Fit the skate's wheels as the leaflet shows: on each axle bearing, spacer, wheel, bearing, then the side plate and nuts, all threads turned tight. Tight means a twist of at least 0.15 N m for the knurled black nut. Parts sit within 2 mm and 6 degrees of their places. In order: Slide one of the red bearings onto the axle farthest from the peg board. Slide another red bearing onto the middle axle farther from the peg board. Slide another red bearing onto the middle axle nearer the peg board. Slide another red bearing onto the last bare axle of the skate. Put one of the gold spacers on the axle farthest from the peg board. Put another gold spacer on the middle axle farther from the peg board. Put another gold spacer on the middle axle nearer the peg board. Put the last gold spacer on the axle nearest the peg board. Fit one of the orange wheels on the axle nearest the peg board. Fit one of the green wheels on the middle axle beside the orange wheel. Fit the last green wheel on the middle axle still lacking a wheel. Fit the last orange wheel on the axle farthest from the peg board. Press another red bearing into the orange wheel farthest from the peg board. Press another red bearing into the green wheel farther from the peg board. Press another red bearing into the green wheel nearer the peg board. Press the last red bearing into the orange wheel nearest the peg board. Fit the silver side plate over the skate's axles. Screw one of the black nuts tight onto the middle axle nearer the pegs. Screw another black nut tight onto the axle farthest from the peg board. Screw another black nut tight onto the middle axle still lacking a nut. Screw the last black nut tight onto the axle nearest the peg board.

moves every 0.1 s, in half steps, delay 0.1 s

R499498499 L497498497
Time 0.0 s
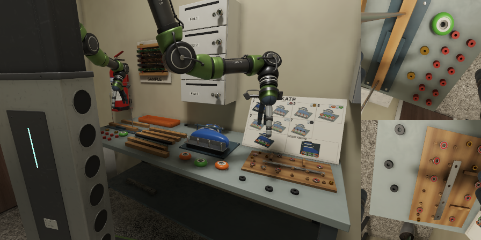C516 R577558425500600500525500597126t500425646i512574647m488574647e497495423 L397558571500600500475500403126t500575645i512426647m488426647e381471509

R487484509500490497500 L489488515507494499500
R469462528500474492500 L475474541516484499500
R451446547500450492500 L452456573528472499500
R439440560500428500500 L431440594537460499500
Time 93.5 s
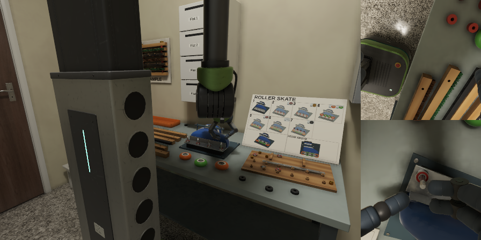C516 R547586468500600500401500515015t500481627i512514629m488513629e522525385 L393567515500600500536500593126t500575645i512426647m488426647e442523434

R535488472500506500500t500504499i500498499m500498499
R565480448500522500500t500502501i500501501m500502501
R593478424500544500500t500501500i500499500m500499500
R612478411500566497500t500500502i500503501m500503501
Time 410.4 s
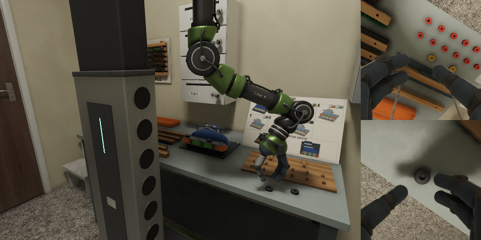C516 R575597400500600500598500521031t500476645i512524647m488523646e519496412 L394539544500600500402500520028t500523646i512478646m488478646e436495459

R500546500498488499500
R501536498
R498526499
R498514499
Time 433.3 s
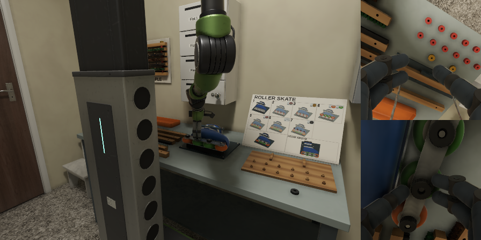C516 R520588487499600500479500402026t500478646i512521646m488520646e523494392 L394539544500600500402500520028t500523646i512478646m488478646e436495459

hold
R498498499
hold
Rt500503500i500498500m500498500
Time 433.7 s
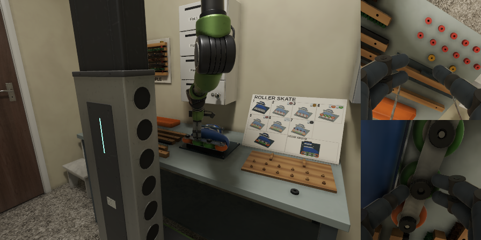C516 R520588487499600500479500402026t500478646i512521646m488520646e523494392 L394539544500600500402500520028t500523646i512478646m488478646e436495459

Rt500506500i500496500m500495500
Ri500496500
R501500498t500502500i500496500m500495500
Rt500502499i500499500m500499500
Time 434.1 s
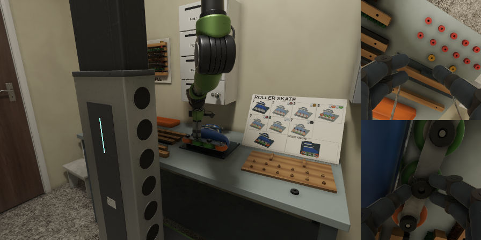C516 R520588487499600500479500402019t500481646i512517647m488516647e523494392 L394539544500600500402500520028t500523646i512478646m488478646e436495459

Rt500506498i500497499m500497499
Rt500511496i500495498m500494498
Rt500512495i500493497m500493497
R500500497500502500500t500512496i500493498m500492497
R500500497500524500500
R499500494498552499500
R501500496500576500500
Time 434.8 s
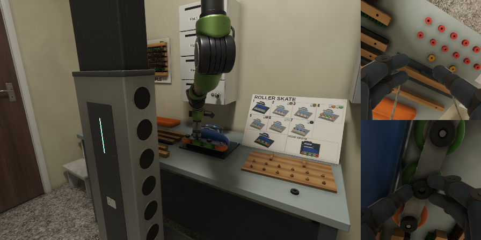C516 R520588487499600500472500404016t500483645i512516646m488515646e523495393 L394539544500600500402500520028t500523646i512478646m488478646e436495459

R501500496500596500500
R501500496500618500500
R501500496498638499500
R500498497498650499500
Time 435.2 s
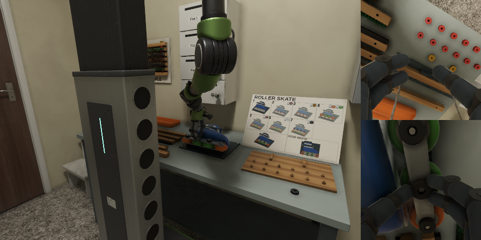C516 R520588487498600500425499434016t500482646i512515646m488515646e524496400 L394539544500600500402500520028t500523646i512478646m488478646e436495459

R500498497497654497500
R498498496497654497500
R498498496497654497500
R498498496498654499500
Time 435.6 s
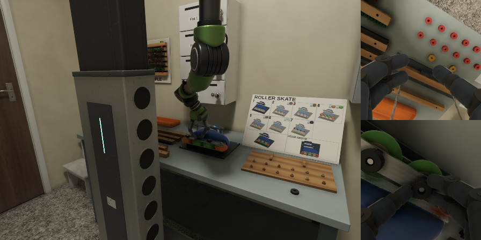C516 R520588487499600501400499507016t500483646i512515646m488515646e521496411 L394539544500600500402500520028t500523646i512478646m488478646e436495459

R498498496497652500500
R498498496497652500500
R497498497497652500500
R497498497499652502500
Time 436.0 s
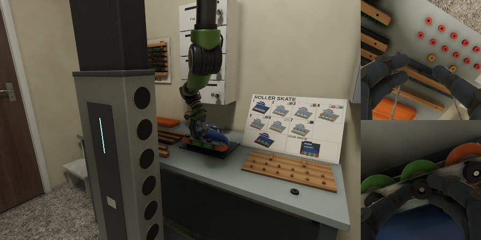C516 R520588487500600501443499582016t500483645i512516646m488515646e520496423 L394539544500600500402500520028t500523646i512478646m488478646e436495459

R497498497499652502500
R498498499499652502500
R497498500499652502500
R497498500499654502500
